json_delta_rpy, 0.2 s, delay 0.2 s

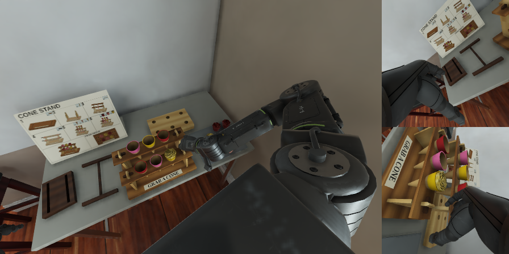R 411 -236 187, 42 -38 -83, 67 74 0, 43, tips 13 1 104, 13 77 106, 5 36 62, -8 34 55, -18 33 50. L 376 349 262, 0 0 -100, -100 0 0, 81, tips 13 10 103, 18 -89 104, 3 -89 105, -11 -90 102, -24 -88 86. Base. Head -34 52. Camera 114 -43 774, 51 -35 -78, -57 -82 0

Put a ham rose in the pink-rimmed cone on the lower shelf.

{"right": {"position": {"x": -11.8, "y": -42.1, "z": -17.1}, "rotation": {"roll": -0.2, "pitch": 0.1, "yaw": -2.0}}, "left": {"position": {"x": 0.3, "y": -0.1, "z": -0.1}}}
